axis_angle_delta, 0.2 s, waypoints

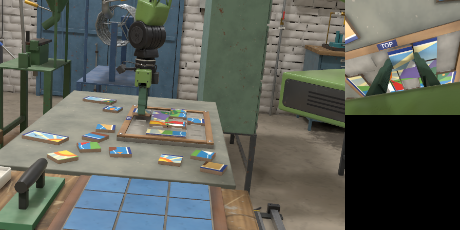R 787 126 26, 0 0 -100, 75 -66 0, 54. Base. Camera -442 1034 391, 74 -63 -24, -63 -77 8

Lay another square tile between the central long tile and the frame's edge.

position: 0.0 0.0 -0.7; gripper: 4.3
base: 0.0 0.0 0.0
